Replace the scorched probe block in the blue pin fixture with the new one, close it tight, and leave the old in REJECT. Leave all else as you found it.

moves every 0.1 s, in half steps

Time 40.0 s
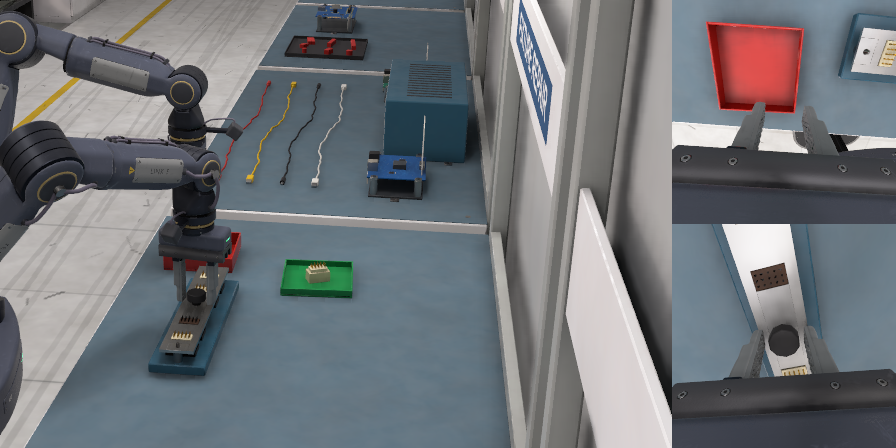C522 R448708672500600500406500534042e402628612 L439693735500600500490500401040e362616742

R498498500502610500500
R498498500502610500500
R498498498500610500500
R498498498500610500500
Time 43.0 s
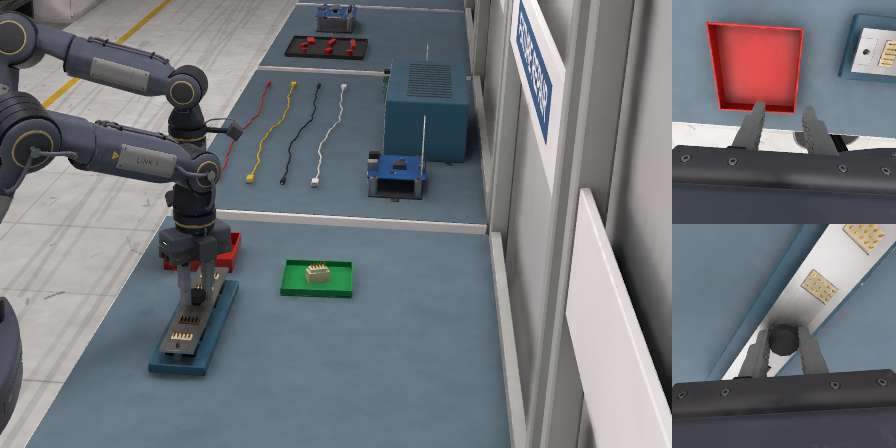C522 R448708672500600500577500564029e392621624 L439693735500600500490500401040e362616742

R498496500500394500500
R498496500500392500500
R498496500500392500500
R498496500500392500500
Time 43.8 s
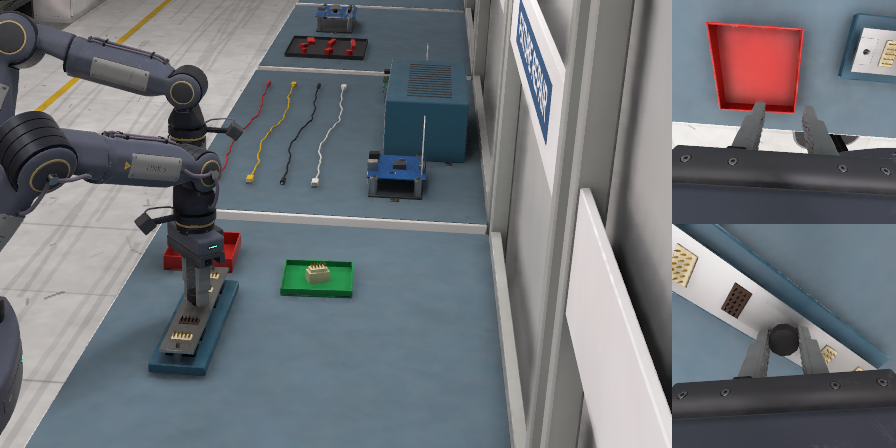C522 R448708672500600500436500576029e399625615 L439693735500600500490500401040e362616742

R498496498500394500500
R498496498500392500500
R498496498500392500500
R498496498500390500500
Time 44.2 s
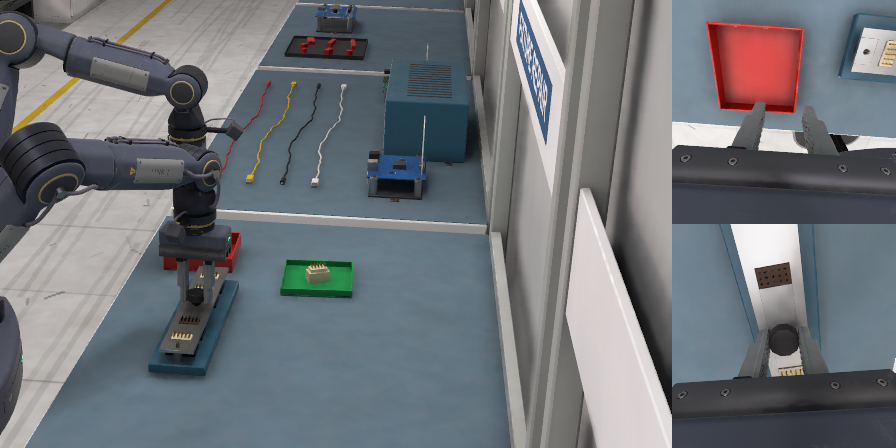C522 R448708672500600500400500508029e402628611 L439693735500600500490500401040e362616742

R498496498500392500500
R498496498500394498500
R498496498500394498500
R498494498500392500500e520522481
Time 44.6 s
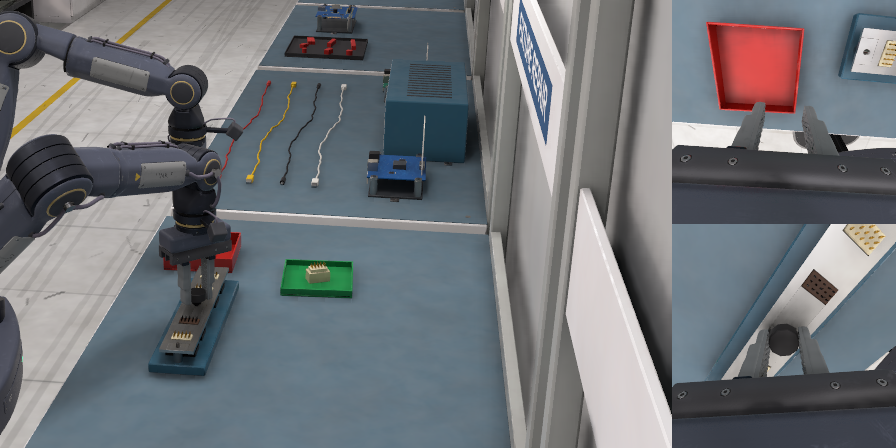C522 R448708672500600500424500435029e405631608 L439693735500600500490500401040e362616742

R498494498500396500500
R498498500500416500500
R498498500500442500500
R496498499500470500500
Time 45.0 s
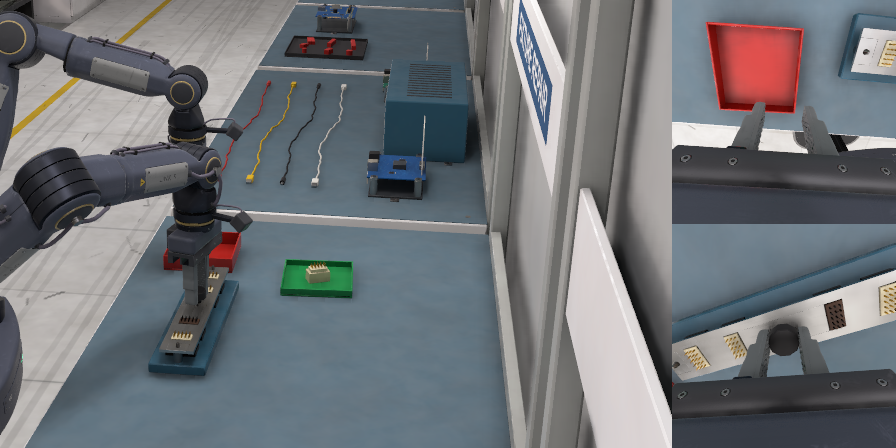C522 R448707672500600500469500405029e408634605 L439693735500600500490500401040e362616742

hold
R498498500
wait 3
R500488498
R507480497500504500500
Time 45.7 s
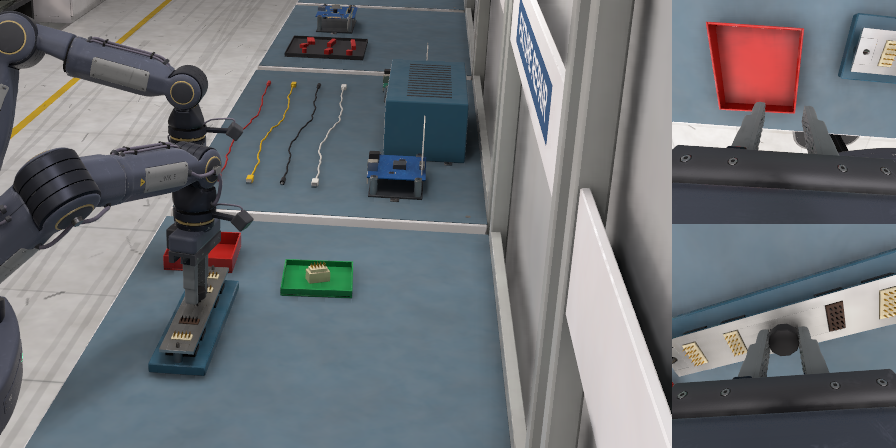C522 R448706672500600500470500404029e408634605 L439693735500600500490500401040e362616742

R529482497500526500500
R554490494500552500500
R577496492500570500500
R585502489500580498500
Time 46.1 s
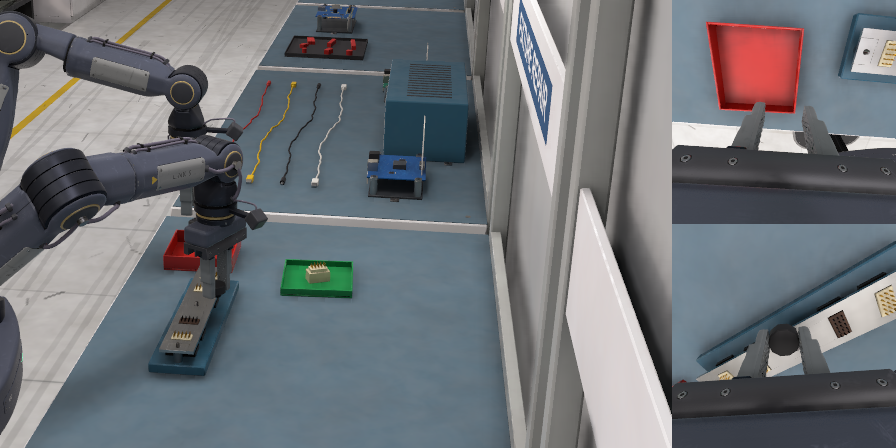C522 R458704671499600500441500419030e411636609 L439693735500600500490500401040e362616742

R581514490500586498500
R563526491500584498500
R534540494500582500500e519524520
R513552496500582500500e514518511
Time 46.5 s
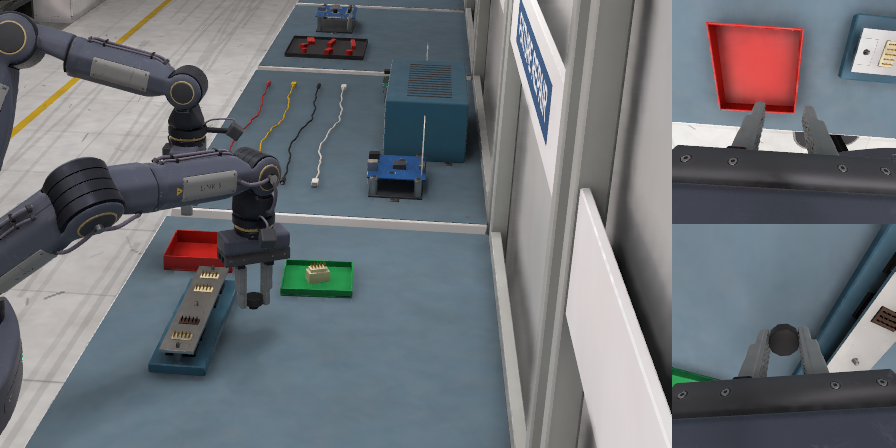C522 R472709669500600500405500469029e415642615 L439693735500600500490500401040e362616742

R502552498500572500500e509512508
R498544500500558500500e507508507
R498530500500534500500e505508505
R498518500e504506501
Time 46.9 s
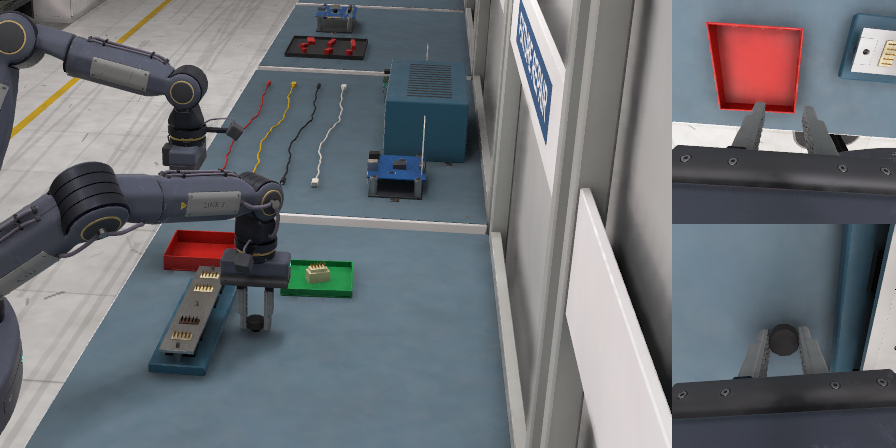C522 R473719669500600500401500510029e417643617 L439693735500600500490500401040e362616742

R498508500
R498502500500498500519
hold
hold
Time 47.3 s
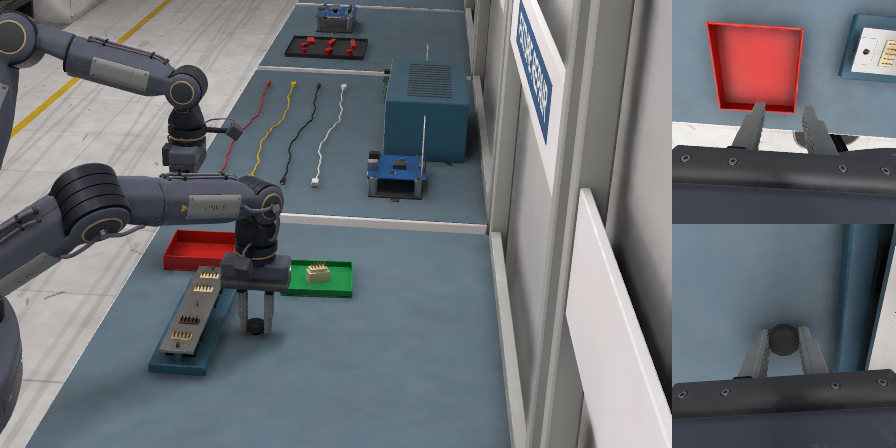C522 R473720669500600500401500510029e417644617 L439693735500600500490500401040e362616742

hold
hold
hold
hold
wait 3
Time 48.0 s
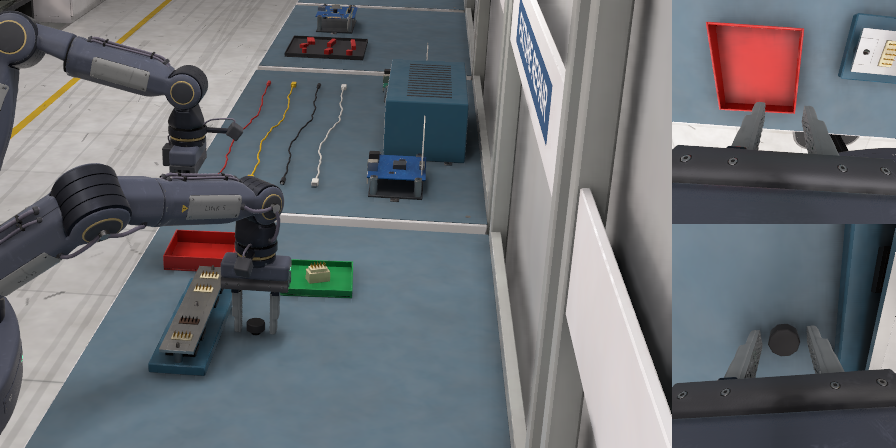C522 R473721669500600500401500510048e417644617 L439693735500600500490500401040e362616742

hold
hold
R498484498
R498468498
R494440499
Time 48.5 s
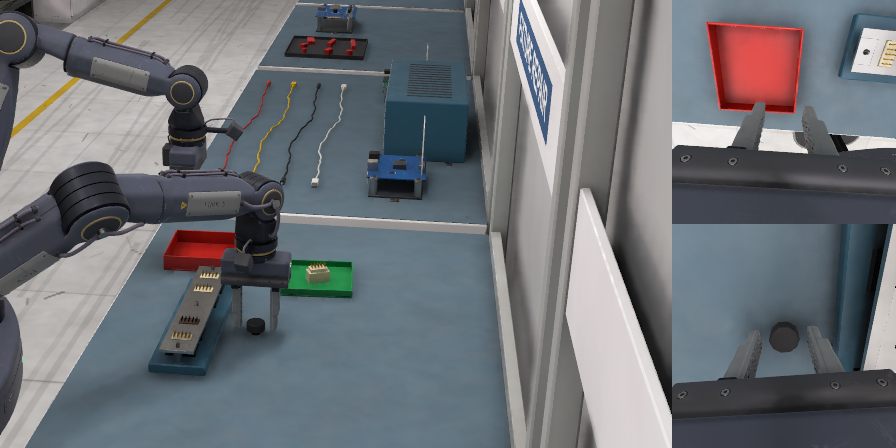C522 R473717669500600500401500510048e416643617 L439693735500600500490500401040e362616742

R486422501500500498524
R452430506
R419456510
R405480509
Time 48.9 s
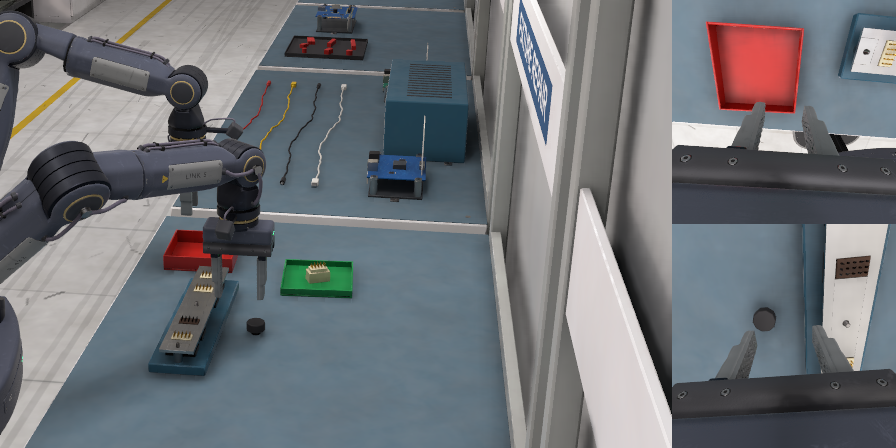C522 R463704670501600500401501510067e409634614 L439693735500600500490500401040e362616742

R407492509
R430498506
R455500504500500502500
R478500500
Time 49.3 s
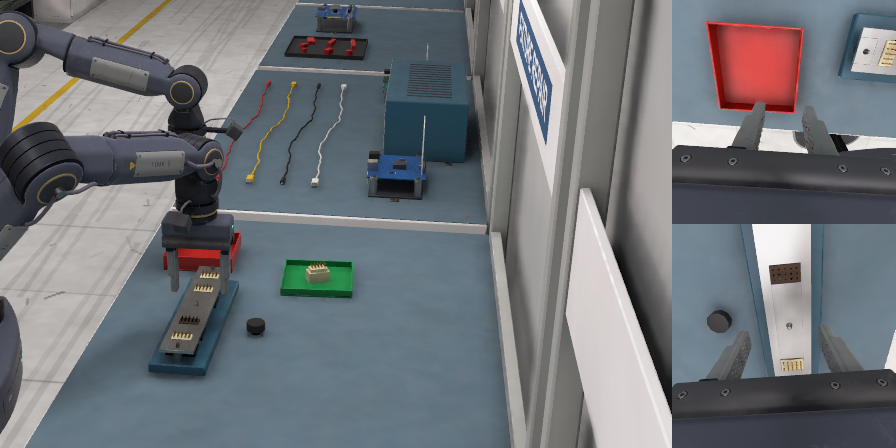C522 R449704672501600500401501510072e402627611 L439693735500600500490500401040e362616742

hold
hold
hold
R498508500
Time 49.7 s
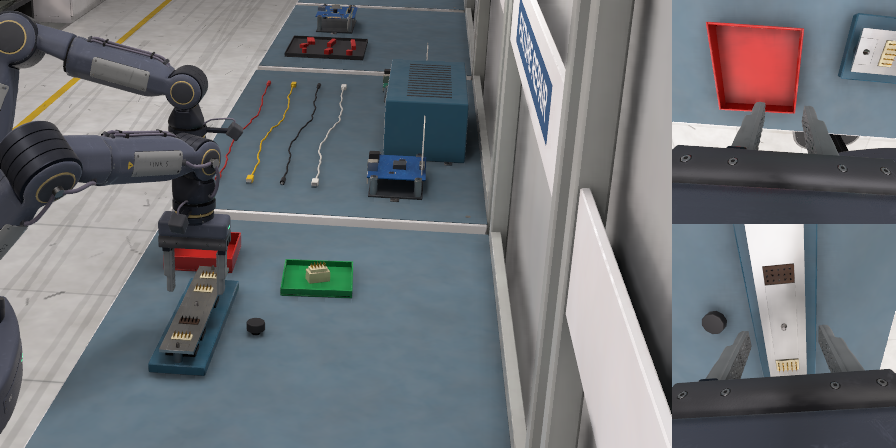C522 R448704672500600500401500510072e401627610 L439693735500600500490500401040e362616742

R498518500
R498532500
R500540500
R500536500
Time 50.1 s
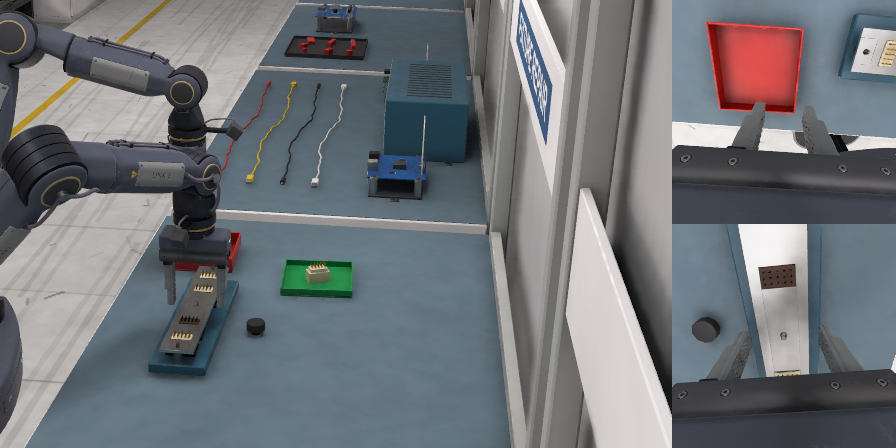C522 R448711672500600500401500510072e403629611 L439693735500600500490500401040e362616742

R498522500
R498510500e507508497
R498504498e507508497
hold
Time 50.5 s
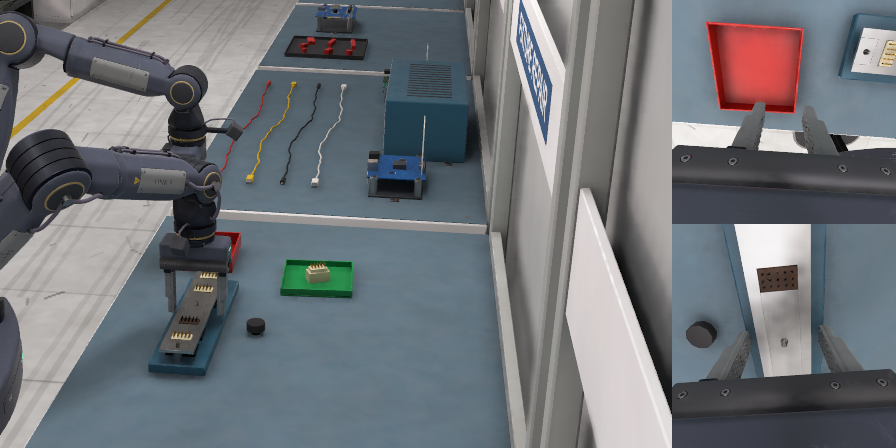C522 R448713672500600500401500510072e405630611 L439693735500600500490500401040e362616742

hold
R498498500500500500460
R498498500500500500460
R498498500500500500460
R498498500500500500460
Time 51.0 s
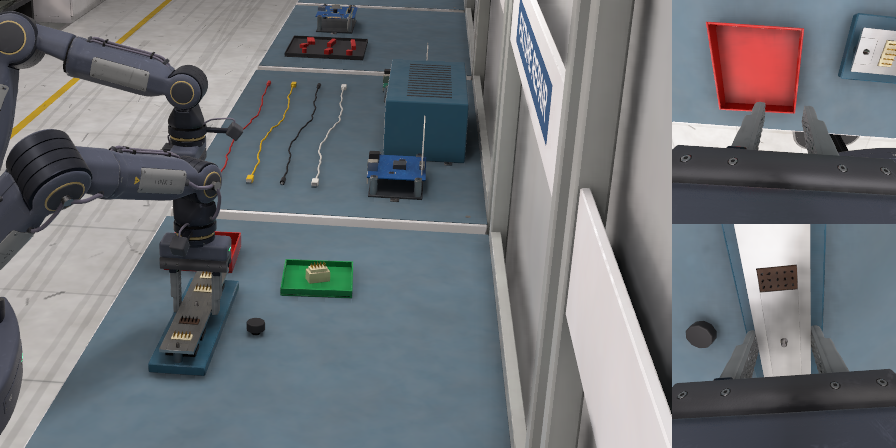C522 R448713672500600500401500510054e405630611 L439693735500600500490500401040e362616742

R498498500500500500460
R498498500500500500490
R498498500500500498490
R498498500500500498490
hold
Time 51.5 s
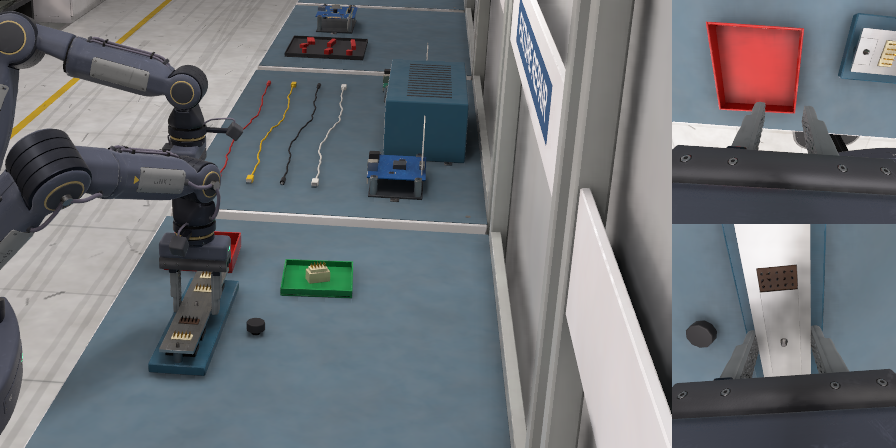C522 R448713672500600500401500510054e404630611 L439693735500600500490500401040e362616742

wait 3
R498488498
R498476498 L498498498
R498464498 L500500488
R497460495 L501502474
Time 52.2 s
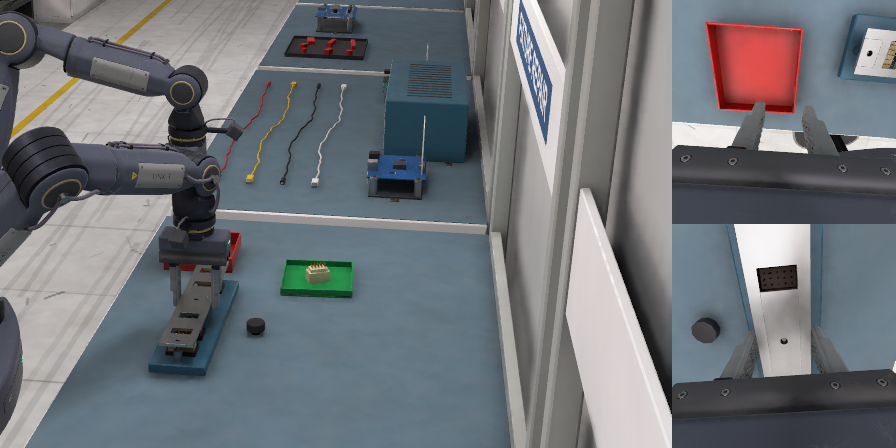C522 R448709672500600500401500510054e403629610 L439693734500600500490500401040e363616742

R490466478 L501506447
R480478456 L503508425
R471488428 L505510405
R464492410 L506510399
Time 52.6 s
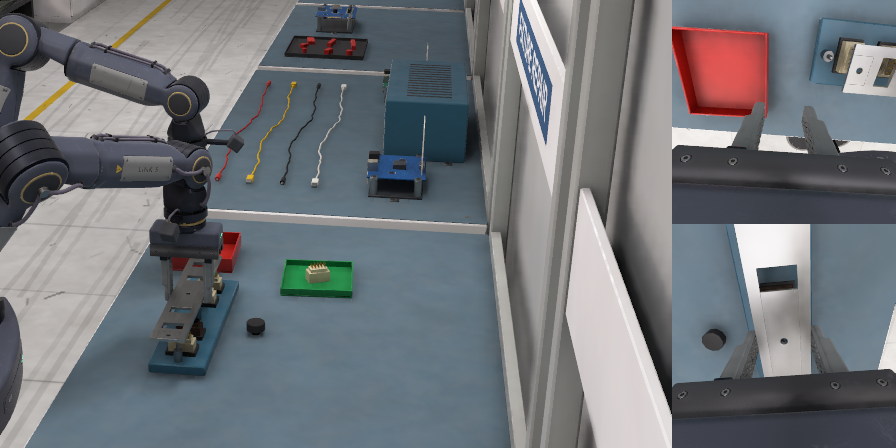C522 R444705663501600500401501510054e397625604 L440695720500600500490500401040e366616738

R459494399 L507512396
R459494399 L506512399
R457494399 L506512398
R459492401 L508512398
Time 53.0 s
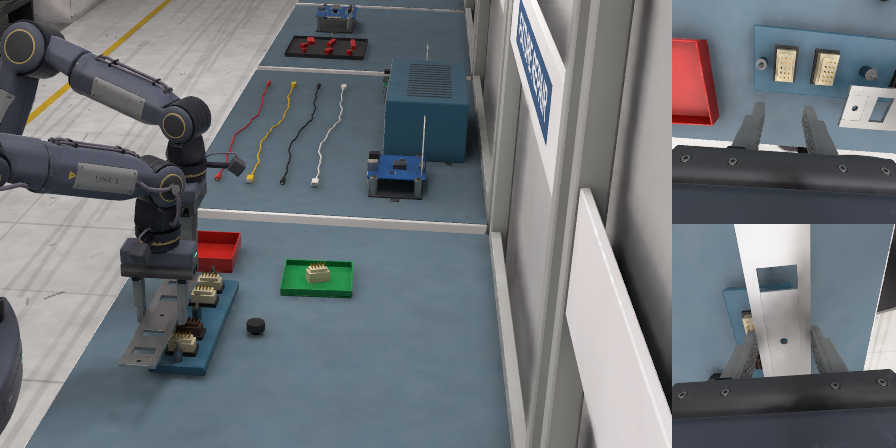C522 R436704641501600501401501510054e381619591 L442697698500600500490500401040e374618730

R459494401 L508512400
R457494399 L507514396
R459494399 L506512398
R461494403 L506512401
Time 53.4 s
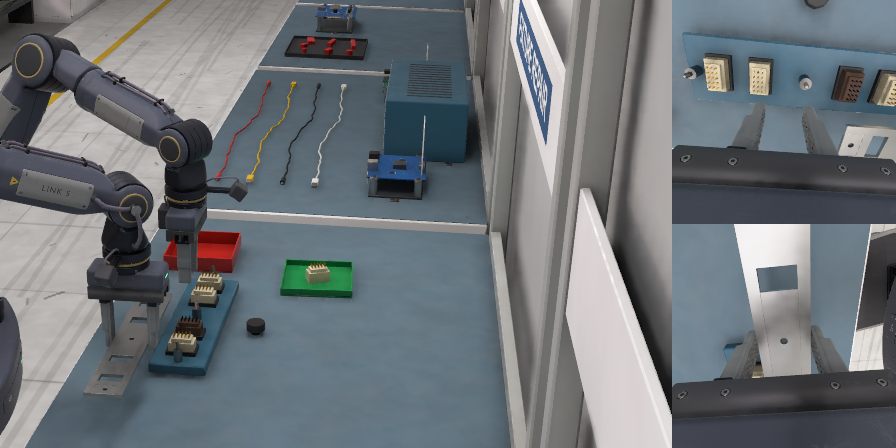C522 R428703620501600501400501510054e362615586 L444700676500600500490500401040e382621719

R462494408 L505512407
R466494419 L505510420
R474494440 L504506442
R482496464 L503502464
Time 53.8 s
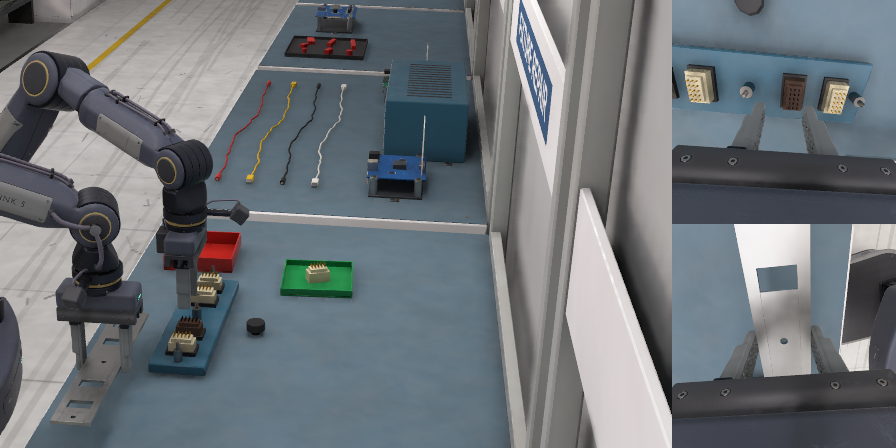C522 R421702602501600501401501510054e350613588 L446703658500600500490500401040e387625707

R490496486 L501500486
hold
hold
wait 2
L497498504
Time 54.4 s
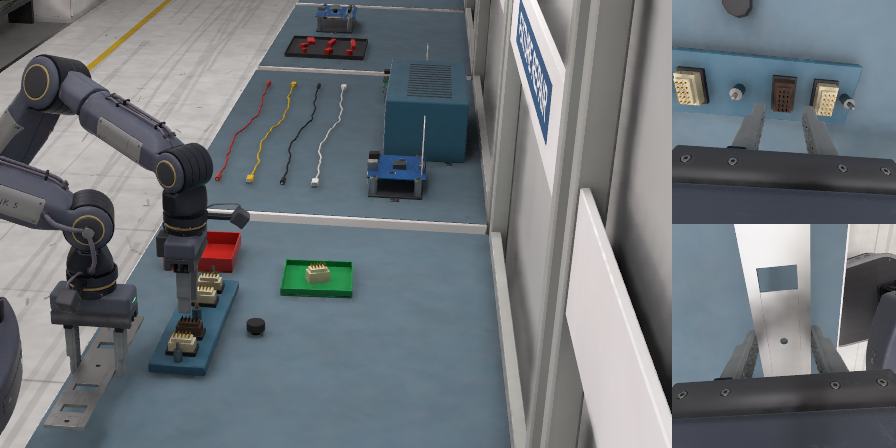C522 R420702600500600500401500510054e349613588 L446703656500600500490500401040e388626706

R499498504
L497498504
hold
R497496504
hold
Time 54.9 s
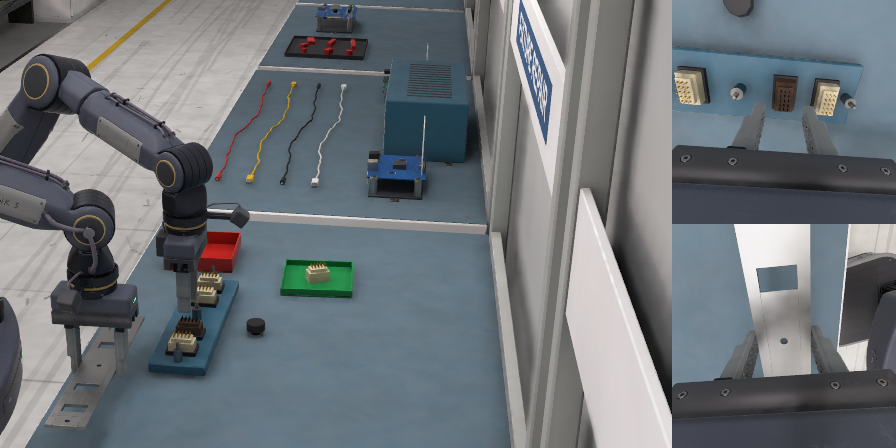C522 R420702601500600500401500510054e349613588 L446703657500600500490500401040e387626706

L498504502
L500514502
L500528502
L500542502500500502500
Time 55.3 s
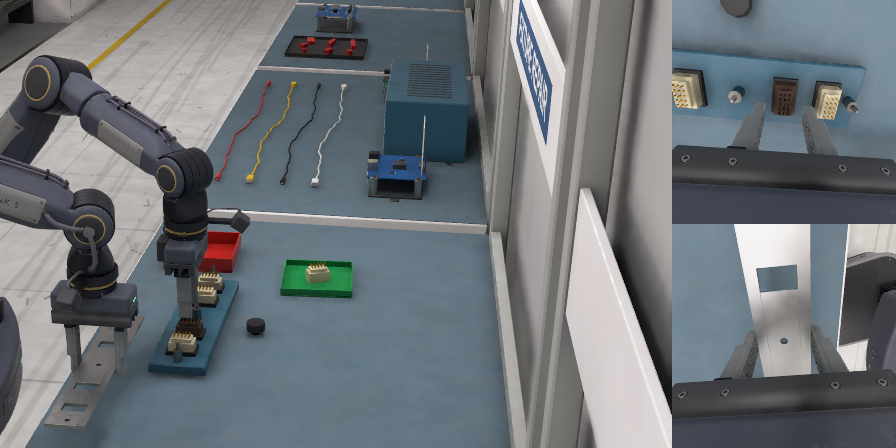C522 R420702601500600500401500510054e349613588 L446706657500600500490500401040e388627706

L498544502
L500534502500500500500
L498520502
L498508502
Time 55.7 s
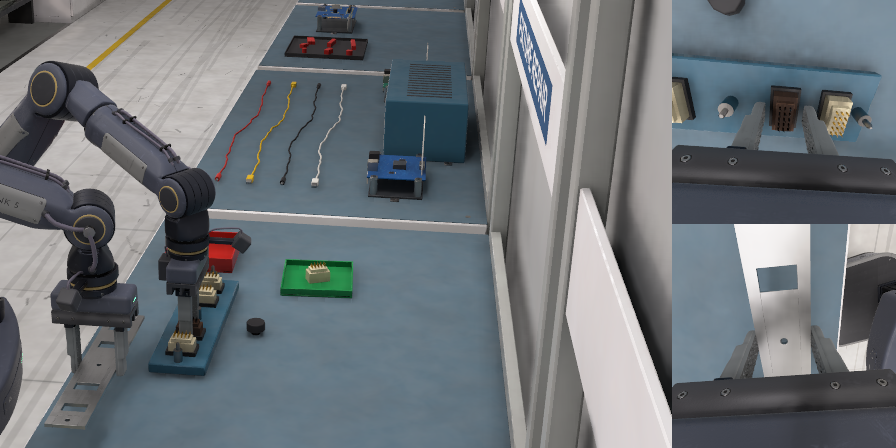C522 R420702601500600500401500510054e349613588 L446714657500600500490500401040e390629705

hold
hold
L498498502500500500460
hold
hold
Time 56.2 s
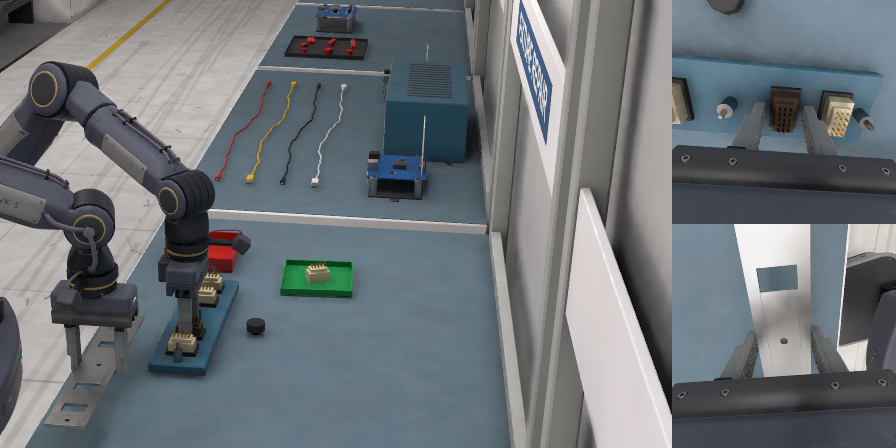C522 R420702601500600500401500510054e349613588 L446714657500600500490500401037e390629705

hold
hold
hold
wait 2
L500490502
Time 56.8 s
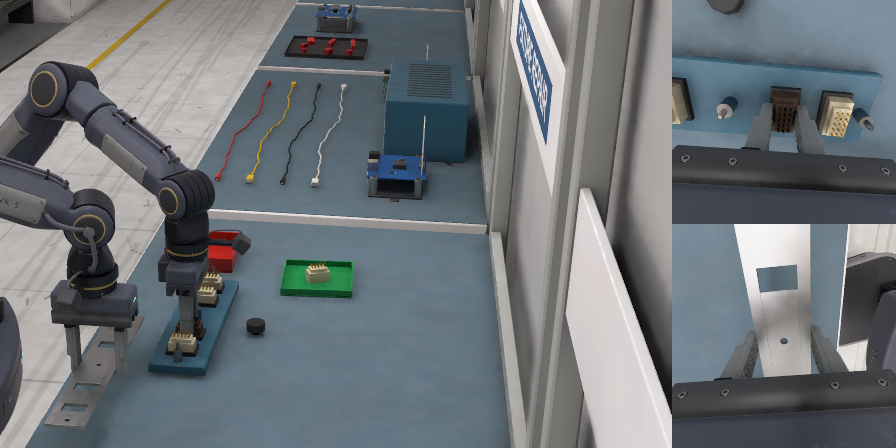C522 R420702601500600500401500510054e349613588 L446714657499600500490500401023e390629705

L500478502
L498458502
L497446508
L497444536
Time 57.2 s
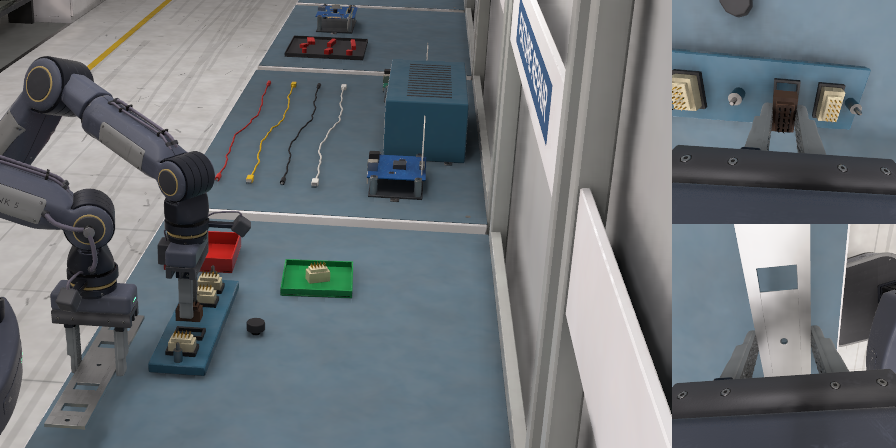C522 R420702601500600500401500510054e349613588 L446705658500600500490500401023e388627706

L498452569
L495472593
L495490603
L496498609
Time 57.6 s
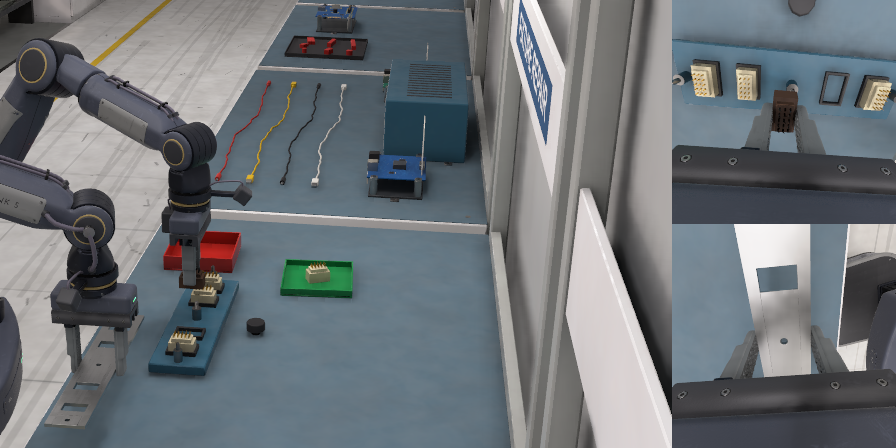C522 R420702601500600500401500510054e349613588 L446700677500600500490500401023e383622717

L496500611
L494500609
L494500609
L495498607
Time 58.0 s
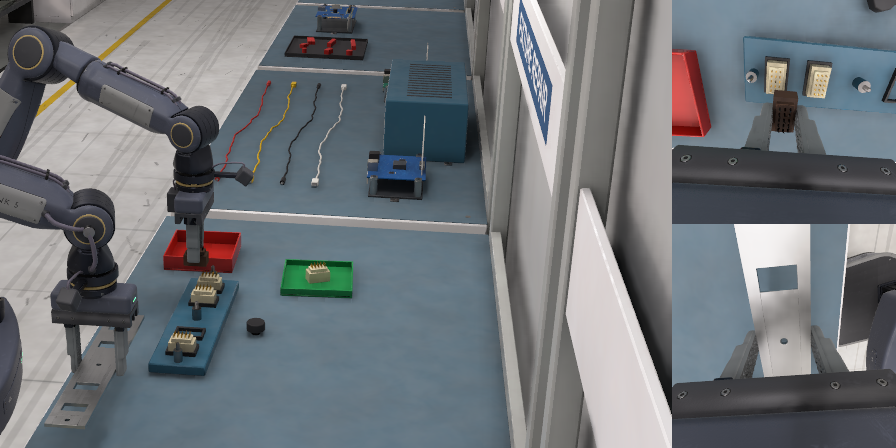C522 R420702601500600500401500510054e349613588 L445700701500600500490500401023e377619729

R498498500 L495498607
L497500605
L496502609
L495506607
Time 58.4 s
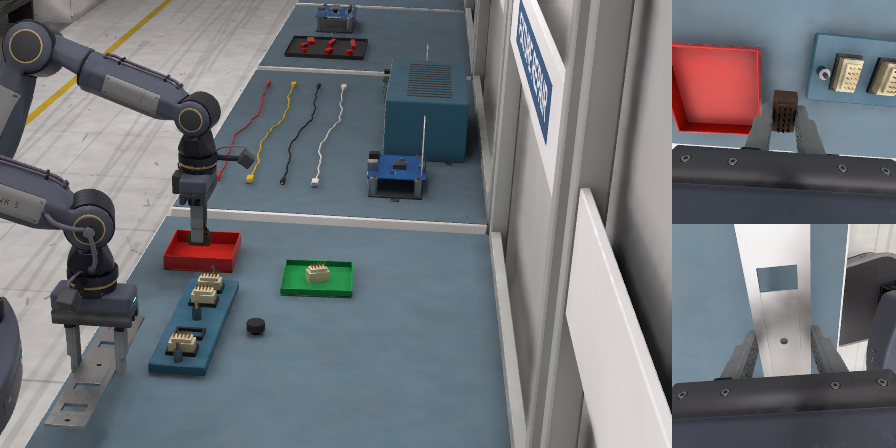C522 R420702601500600500401500510054e349613588 L444701723500600500490500401023e372619738

L495512605
L497520597
L497524583
L497518558
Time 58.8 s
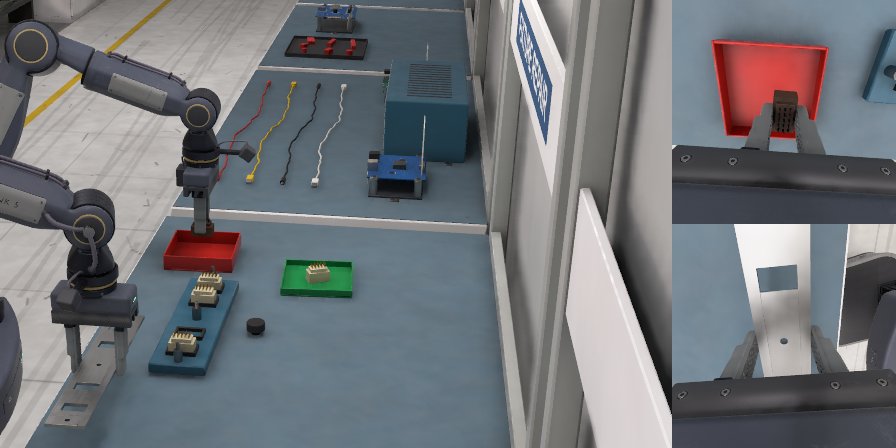C522 R420702601500600500401500510054e349613588 L444705743499600500490500401023e370620744

L497512538
L497506518
hold
hold
hold
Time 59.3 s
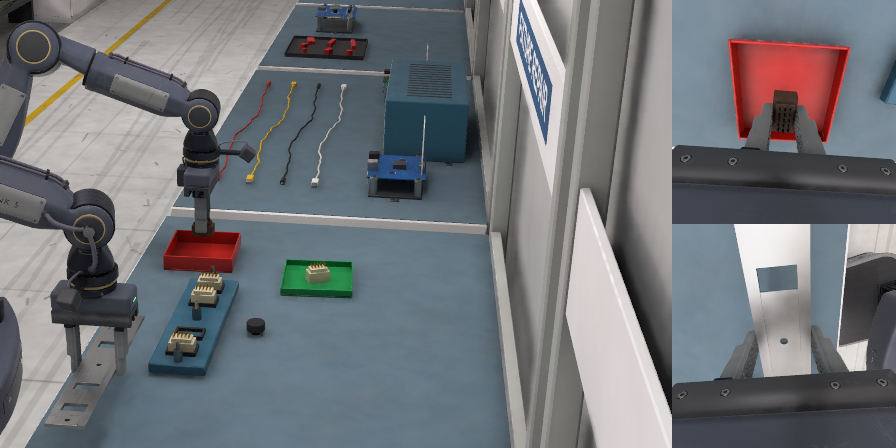C522 R420702601500600500401500510054e349613588 L444707746500600500490500401023e370620745

hold
hold
L498498498
hold
L498498498
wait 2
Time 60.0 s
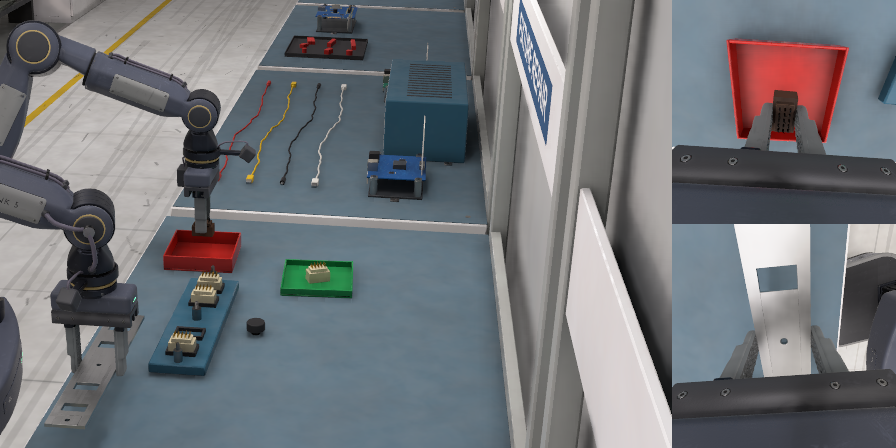C522 R420702601500600500401500510054e349613588 L444707746500600500490500401023e370620745

L498512500
L498528500
L498542502
L498548502
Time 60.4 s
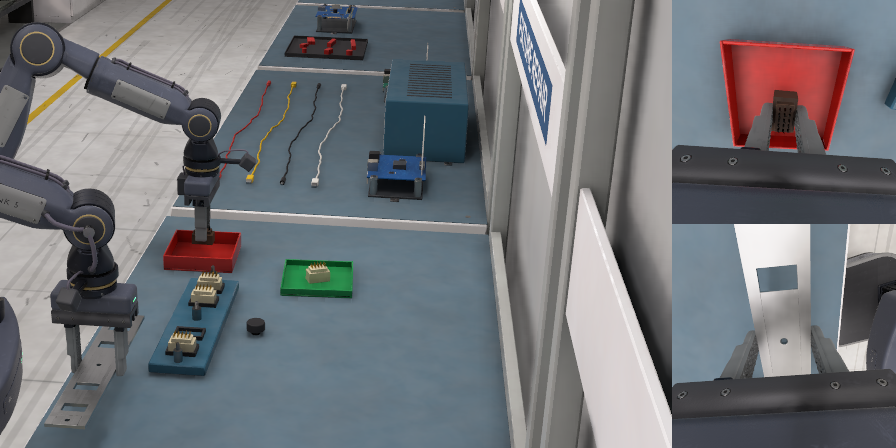C522 R420702601500600500401500510054e349613588 L444712746499600500490500401023e372621745

L498538500
L498522500
L498508500
L498502500500500500523
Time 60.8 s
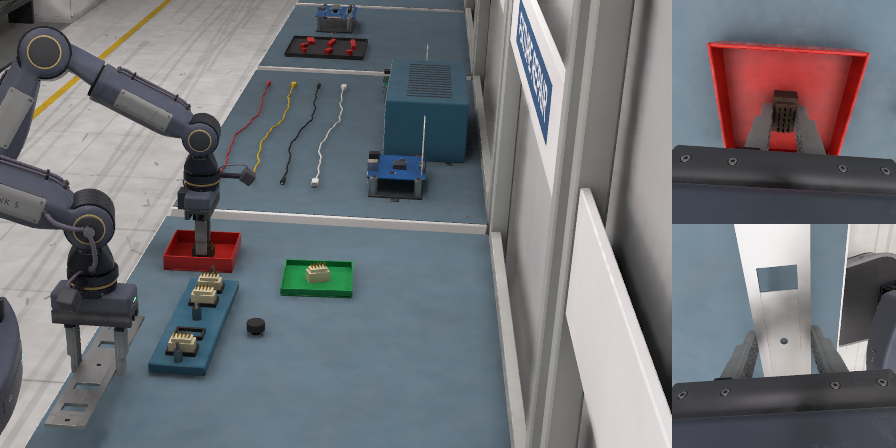C522 R420702601500600500401500510054e349613588 L444718746500600500490500401023e374623746

hold
hold
hold
hold
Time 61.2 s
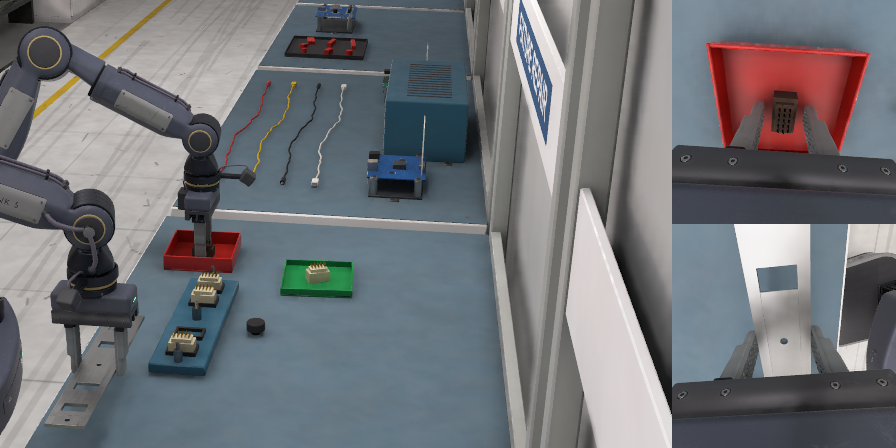C522 R420702601500600500401500510054e349613588 L444718746499600500490500401046e375623746

hold
hold
hold
L498486500
L498470500
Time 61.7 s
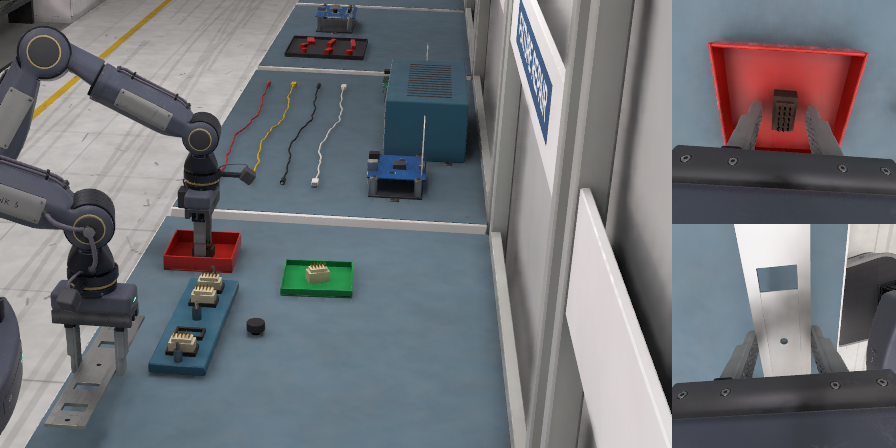C522 R420702601500600500401500510054e349613588 L444717746499600500490500401046e374623746

L502446498
L516434493500498498500
L547452476499492492500
L578482461500486488500
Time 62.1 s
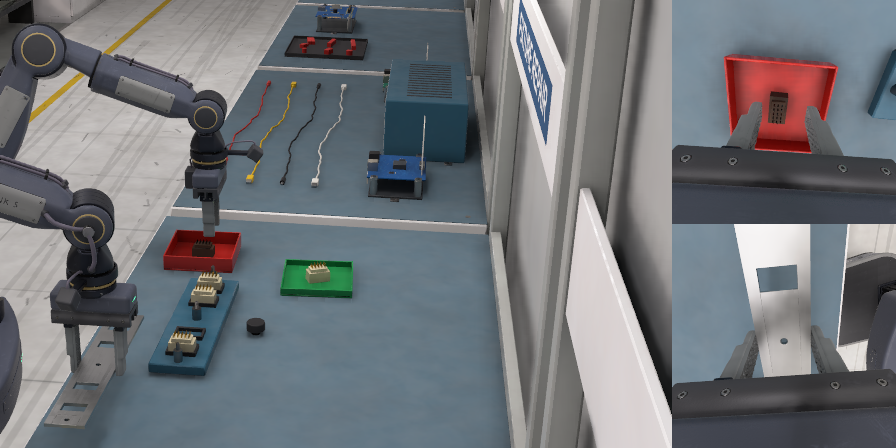C522 R420702601501600500401501510054e349613588 L451706742503600500494500400046e373621744

L596498454501482486500
L598502453501482486500
L595502456501482486500
L596502454501482486500
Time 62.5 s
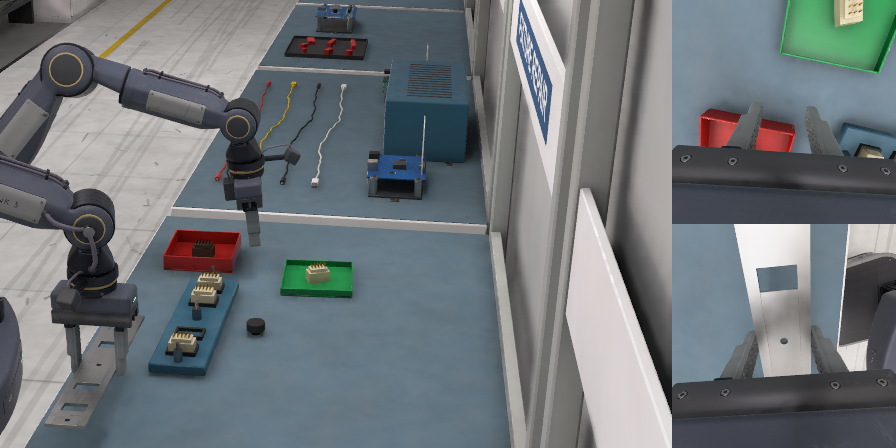C522 R420702601501600500401500510054e349613588 L472707733512599502507501400046e387628737

L596502454501482484500
L593502456501484484500
L591502458503484486500
L580500464502486488500
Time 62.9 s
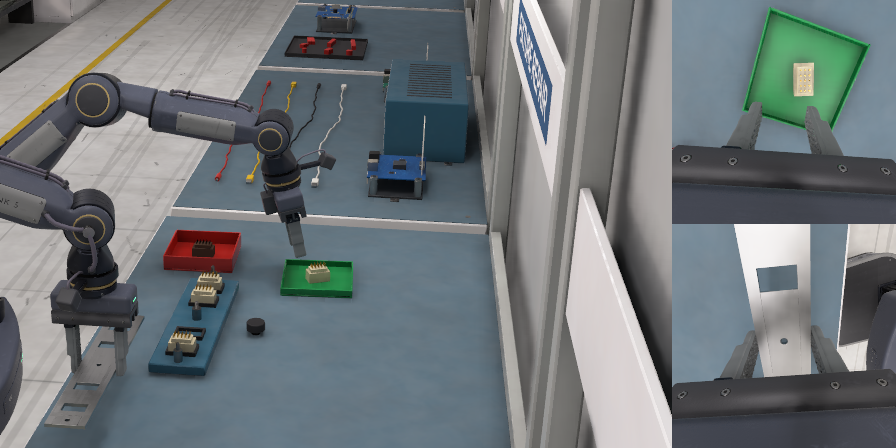C522 R420702601500600500401500510054e349613588 L492707723521598505519501402046e400638728

L556500474500490490500
L535500484499494492500
L513498494
hold
